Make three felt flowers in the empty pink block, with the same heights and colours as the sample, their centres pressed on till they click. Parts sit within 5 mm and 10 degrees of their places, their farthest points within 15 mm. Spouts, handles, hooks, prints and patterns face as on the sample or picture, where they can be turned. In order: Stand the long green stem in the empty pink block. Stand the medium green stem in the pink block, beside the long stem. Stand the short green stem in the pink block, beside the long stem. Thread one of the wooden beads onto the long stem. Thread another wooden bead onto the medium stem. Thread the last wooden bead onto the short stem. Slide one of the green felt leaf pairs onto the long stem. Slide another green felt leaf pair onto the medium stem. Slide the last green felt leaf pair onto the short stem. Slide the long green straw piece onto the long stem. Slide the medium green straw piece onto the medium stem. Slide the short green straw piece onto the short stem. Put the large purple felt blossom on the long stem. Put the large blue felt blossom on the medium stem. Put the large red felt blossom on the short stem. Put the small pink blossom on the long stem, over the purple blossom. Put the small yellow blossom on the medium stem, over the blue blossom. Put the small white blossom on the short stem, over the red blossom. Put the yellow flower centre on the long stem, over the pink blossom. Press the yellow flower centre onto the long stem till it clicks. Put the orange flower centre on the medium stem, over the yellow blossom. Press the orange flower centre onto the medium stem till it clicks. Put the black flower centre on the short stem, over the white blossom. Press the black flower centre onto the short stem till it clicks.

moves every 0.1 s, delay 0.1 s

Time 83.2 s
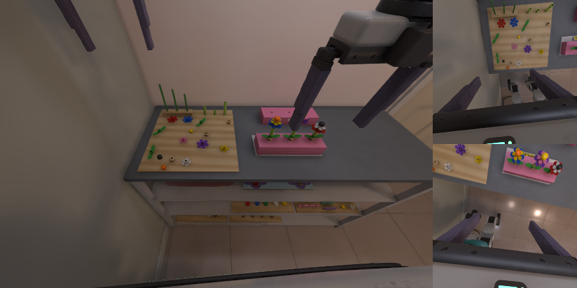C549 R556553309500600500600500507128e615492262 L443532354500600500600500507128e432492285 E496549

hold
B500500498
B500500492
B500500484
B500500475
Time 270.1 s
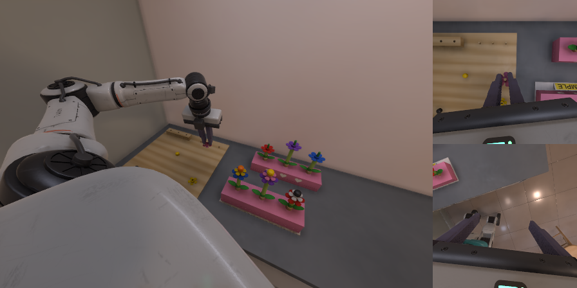C540 R596557227500600500562500422128e592495153 L494602376508596526596500472016e414540337 E551540

L552482493501504500500
L552482493501504500500
L552484493500504500500
L552484493500504499500
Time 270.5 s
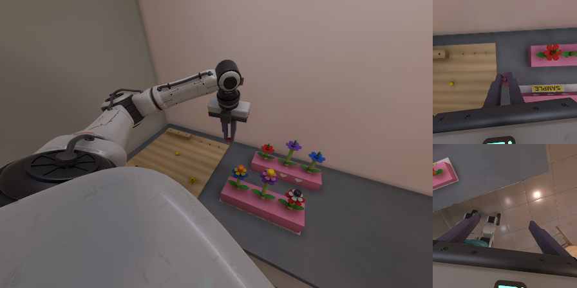C540 R596557227500600500562500422128e592495153 L517594373509596526594500467016e436551346 E551540

L552484493500504499500
L552484493500504500500e552494503
L553484493501503500500e549484501
L553483494501503499500
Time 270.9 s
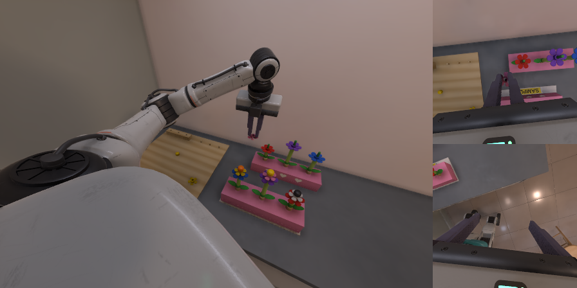C540 R596557227500600500563500422128e592495153 L539588370510596525592500461016e461553349 E551540

L552484494501503499500
L551485493500503499500
L550486493500503499495
L544488495501502499500
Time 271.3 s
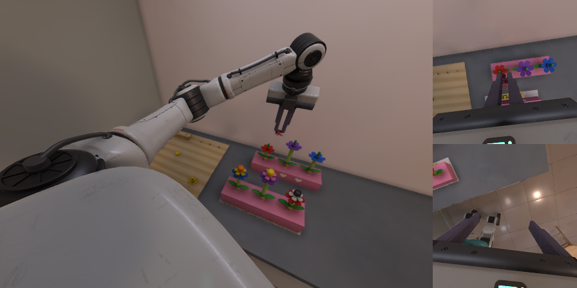C540 R596556227500600500562500422128e592494153 L562580367511596524591500458014e483545346 E551540

L535491496501501499500
L524496497501501499500
L515499498
L507500500
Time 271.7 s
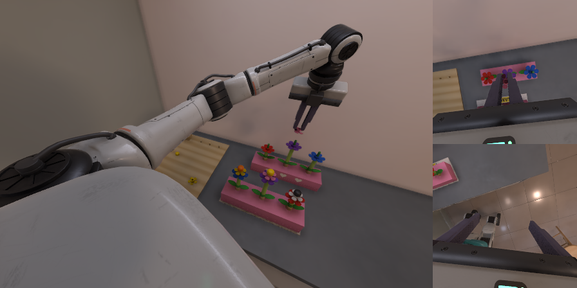C540 R596557227500600500562500422128e591495153 L575577365512596525590500456014e498540340 E551540

hold
hold
L500500500
hold
hold
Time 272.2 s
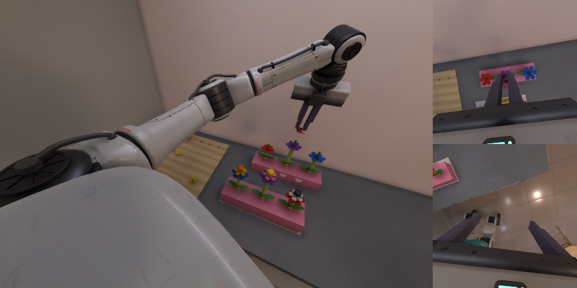C540 R596557227500600500562500422128e592495153 L577577365512596525590500456014e499540339 E551540

L498495500
L494491501
L483494504500498500500
L471502506499497500500
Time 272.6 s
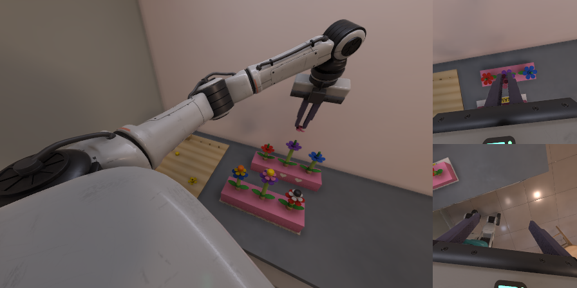C540 R596557227500600500562500422128e592495153 L575574366513596525590500456014e498539339 E551540

L460511509499495500500e462509518
L453518510500494500500e454506519
L451522510500493501500e452509515
L452524509499492501500
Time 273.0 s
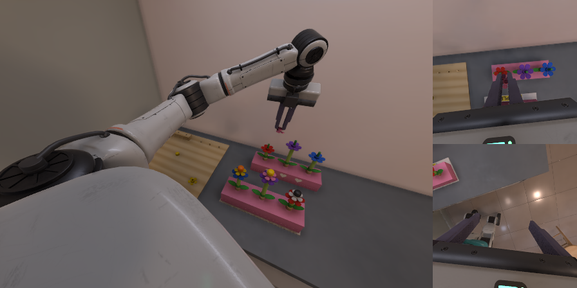C540 R596557227500600500562500422128e592495153 L557580369511596527593500463014e483543347 E551540

L453526509499491501500
L453527510499490500500
L453527510499490500500
L454528509499490501500
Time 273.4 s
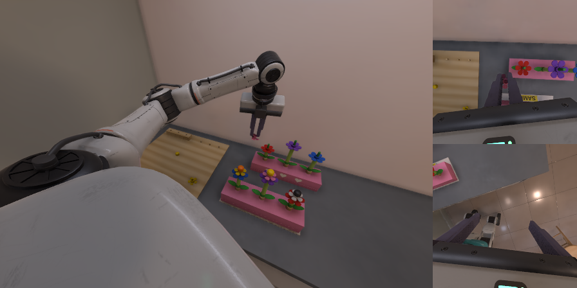C540 R596557227500600500562500422128e592495153 L536591374507596527597499477014e462549350 E551540

L455528509500490501500
L456529509500490500500
L456530509500491500500
L456531509500491500500
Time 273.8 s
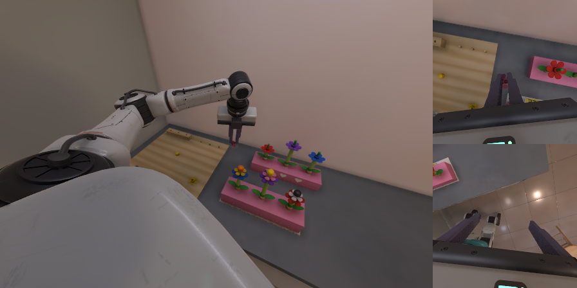C540 R596557227500600500562500422128e592495153 L517604378503596528600499491014e444552348 E551540

L457532509500491500500
L458533508499491500500
L460533508499492500500
L463533508500494501500
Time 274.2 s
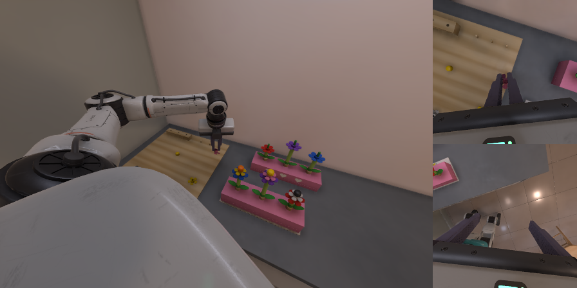C540 R596557227500600500562500422128e592495153 L498618381499596527600499505014e428550343 E551540

L469531506500495501500
L477526504500496500500
L486520503
L494513502500499500500
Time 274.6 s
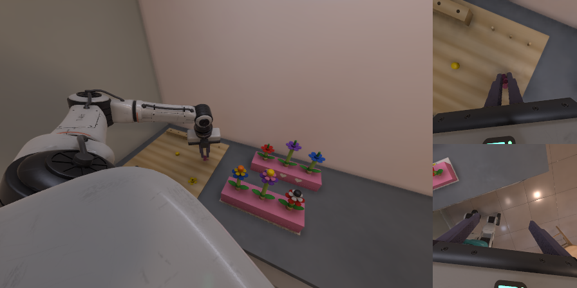C540 R596557227500600500562500422128e592495153 L486631384497596527599500512014e420547340 E551540

L498507500
hold
hold
L500501500500500500514
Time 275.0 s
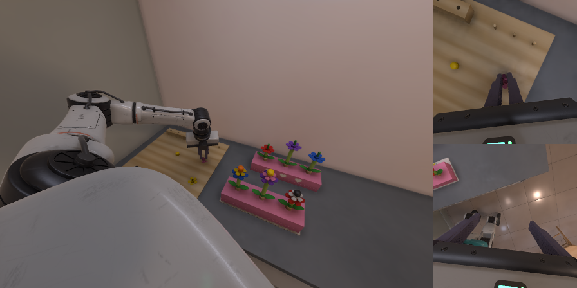C540 R596557227500600500562500422128e592495153 L485633384497596527599500512014e420548340 E551540

hold
hold
hold
L501500500
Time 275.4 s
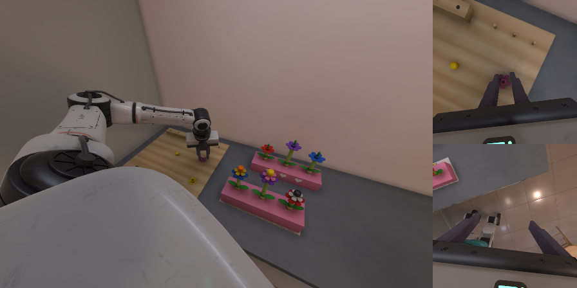C540 R596557227500600500562500422128e592495153 L485634384497596527599500512028e420548340 E551540

hold
L500497500
L500493500500502500500
L500491500500506500500
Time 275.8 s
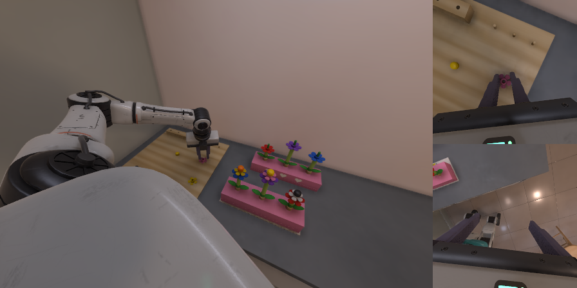C540 R596557227500600500562500422128e592495153 L485633384497596527599500512028e420548340 E551540

L501493499500511500500
L501494499500516500500
L501496499500518500500
L501497499500519500500
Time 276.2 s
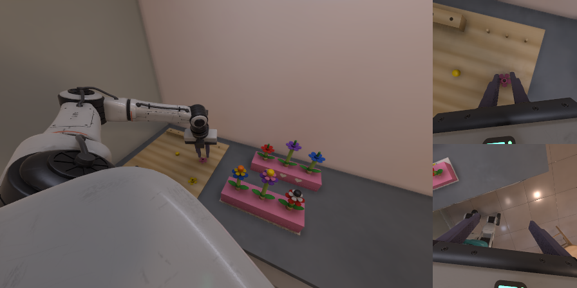C540 R596557227500600500562500422128e592495153 L485630384502596527600500493028e417545339 E551540

L501497499500519500500
L501497499500519500500
L501498499500519500500
L501498499500518500500
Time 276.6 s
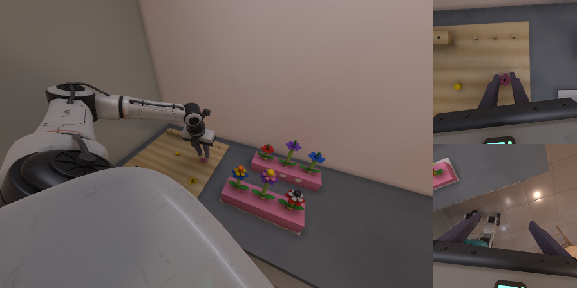C540 R596557227500600500562500422128e592495153 L486629383510596526594500465028e414542337 E551540

L501498500500518500500
L501498499500519500500
L501498499500519500500
L501498499500518500500
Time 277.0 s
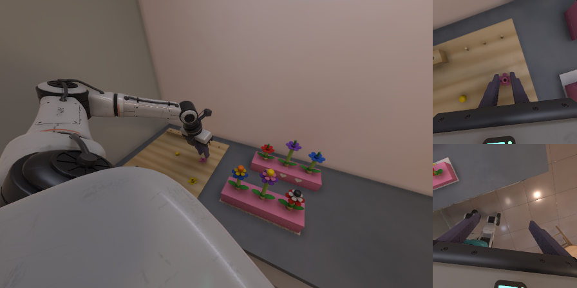C540 R596557227500600500562500422128e592495153 L486628383516596522580500440028e412539335 E551540

L501498499500518500500
L501499499500515500500
L500499500500510500500
L500499500500506500500
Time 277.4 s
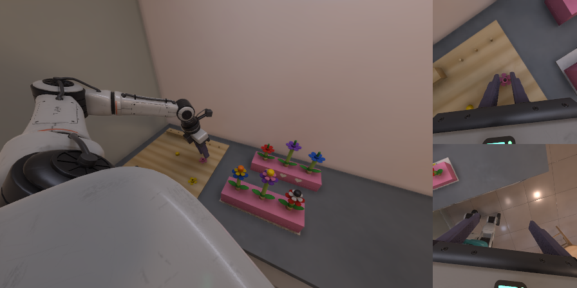C540 R596557227500600500562500422128e592495153 L487627383521596518563500423028e411538334 E551540

hold
hold
L499502500500498500500
L498504500500497500500
